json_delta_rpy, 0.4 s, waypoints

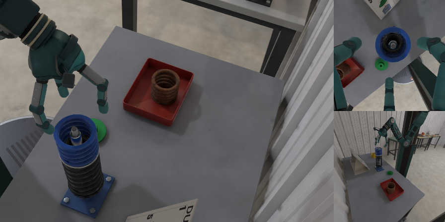R 59 -409 359, -6 -30 -95, -70 69 -18, 105, tips 0 -60 152, 52 30 153, -53 31 153. Base. Camera -132 -818 986, 43 38 -82, 73 -67 7

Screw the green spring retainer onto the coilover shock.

{"arm": {"position": {"x": 58.1, "y": 72.4, "z": -54.9}, "rotation": {"roll": 4.1, "pitch": -1.3, "yaw": 0.8}, "grip": 0.70, "thumb": {"thumb_x": 0.0, "thumb_y": -0.5, "thumb_z": 0.0}, "index": {"index_x": 0.9, "index_y": 0.7, "index_z": -0.4}, "middle": {"middle_x": 0.8, "middle_y": -0.1, "middle_z": 0.0}}, "base": {"forward": 0.1, "left": 0.0, "turn_left": 0.0}}
